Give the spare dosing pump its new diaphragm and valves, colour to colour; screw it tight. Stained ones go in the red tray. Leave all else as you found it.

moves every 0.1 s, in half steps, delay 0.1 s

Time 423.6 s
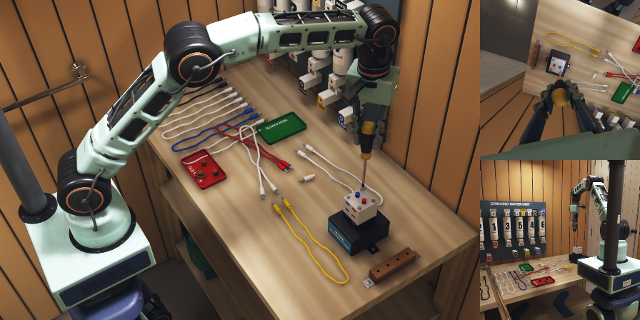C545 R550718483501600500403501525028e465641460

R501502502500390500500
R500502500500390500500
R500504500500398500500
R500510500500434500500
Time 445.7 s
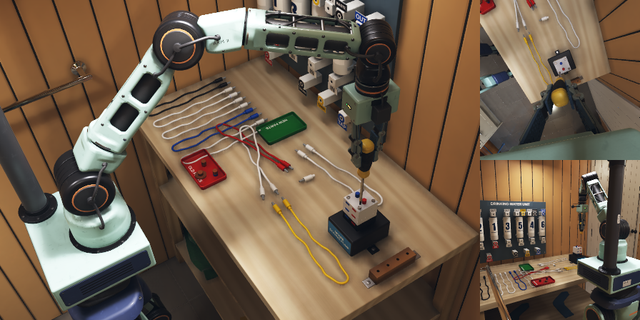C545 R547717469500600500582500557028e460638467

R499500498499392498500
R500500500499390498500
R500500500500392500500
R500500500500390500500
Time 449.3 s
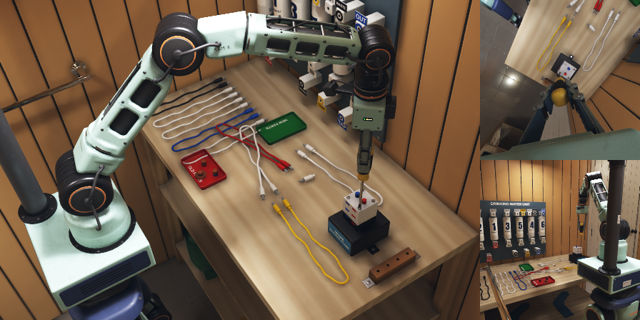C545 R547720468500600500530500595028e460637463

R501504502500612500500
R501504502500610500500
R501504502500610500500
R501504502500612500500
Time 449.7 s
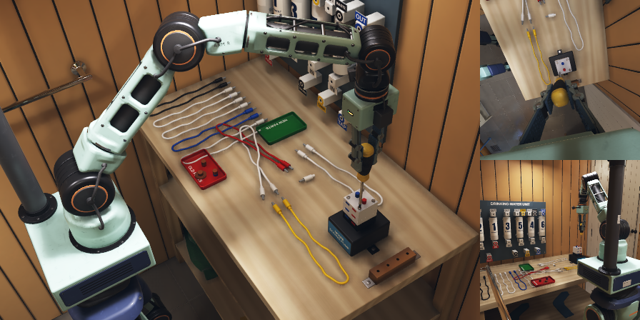C545 R547720468500600500595500531028e460639469

R501504502500610500500
R501504502500612500500
R501504502500612500500e501514532
R501504502500604500500
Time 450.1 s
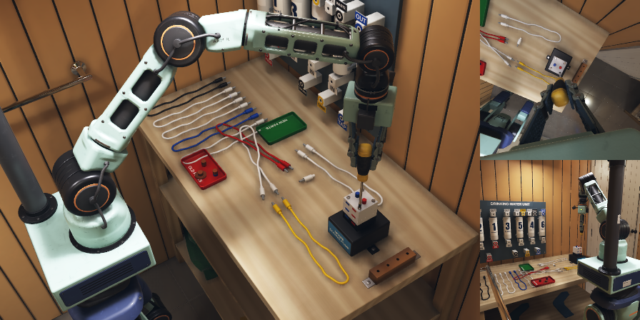C545 R547720468500600501587500451028e460641474

R502504504498564501500
R502504504498524501500
R501504502500504500500
hold
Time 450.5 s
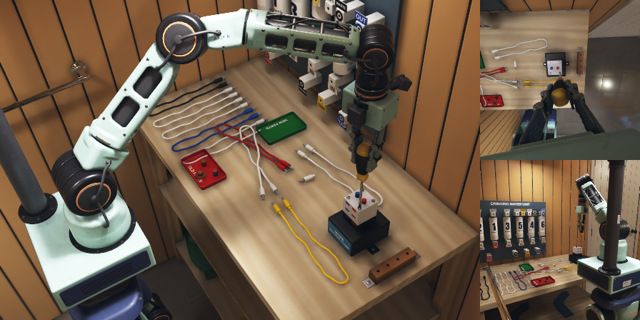C545 R547720469500600500569500428028e460642476

R500502500
R500494500
R500484500500492500500
R500484500502454499500
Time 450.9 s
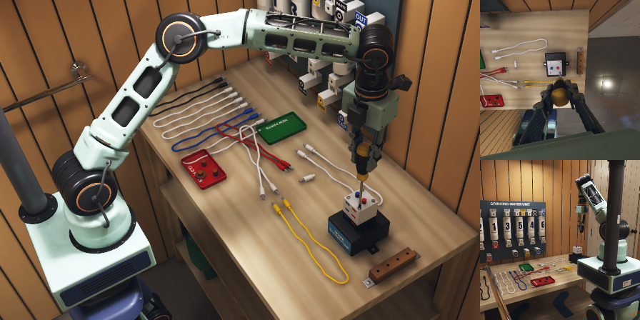C545 R547719469500600500570500429028e460642476

R500494500502412499500
R500500500500392500500
R500500500499390498500
R500498500501390497500
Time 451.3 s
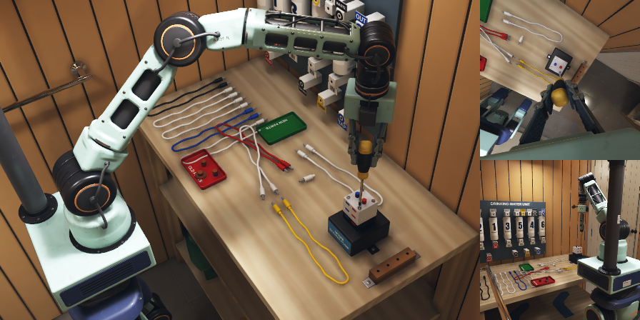C545 R547718469500600500600500495028e459640472

R500498500502388499500
R500500500500390500500
R500500500500388500500
R500500500500392500500
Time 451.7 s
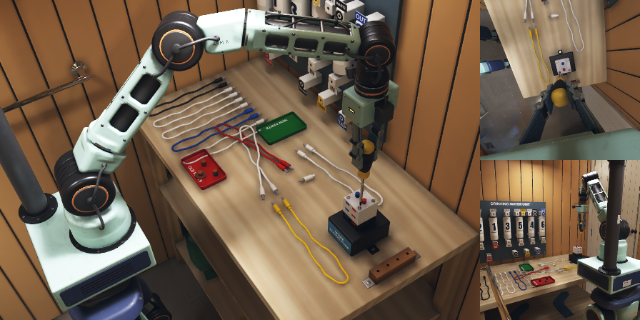C545 R547718469500600500570500572028e459638466

R500498500500392500500
R500498500500388500500
R500498500500392500500
R500500500502392499500
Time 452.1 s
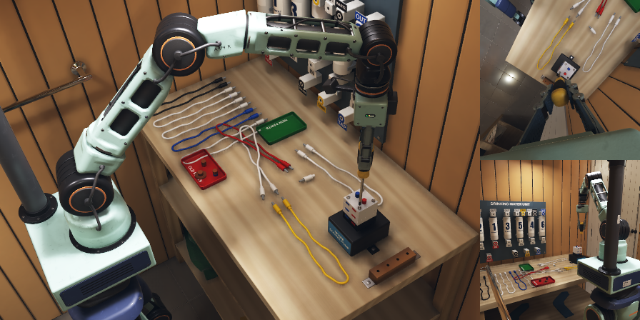C545 R547718469500600500504500600028e460637463

R500500500502390499500
R499500498499388498500
R500500500499388498500
R500500500500390500500
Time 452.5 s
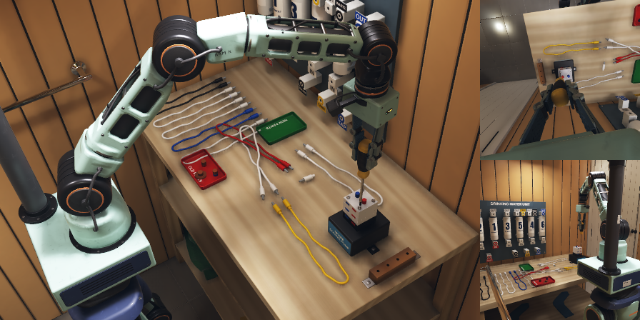C545 R547718469500600500422500562028e460636457

R500500500500390500500
R500500500500390500500
R500500500500392500500
R500502500500390500500
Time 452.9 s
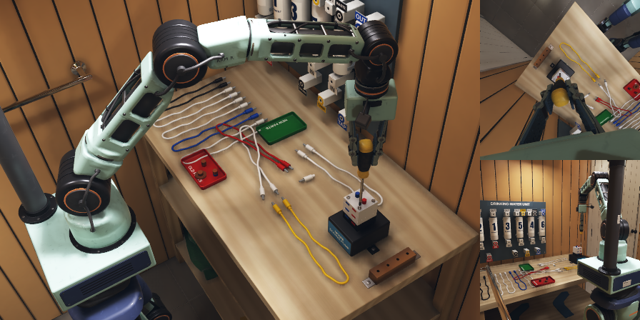C545 R547718468500600500401500484028e461636453

R500504500500398500500
R498512501500434500500
R500518500500484500500
R500512500500544500500
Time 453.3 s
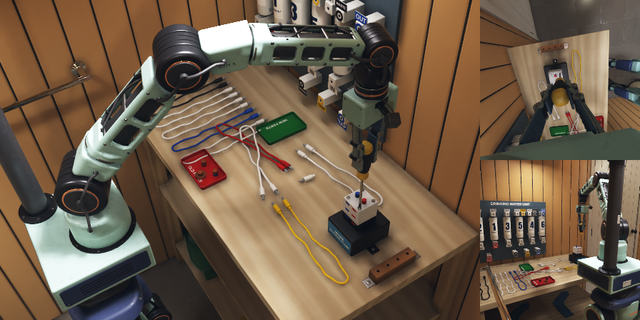C545 R547720469500600500419500441028e461637451

R500506500500588500500
R500506500500608500500
R500506500500612500500
R501506502500614500500e498500529
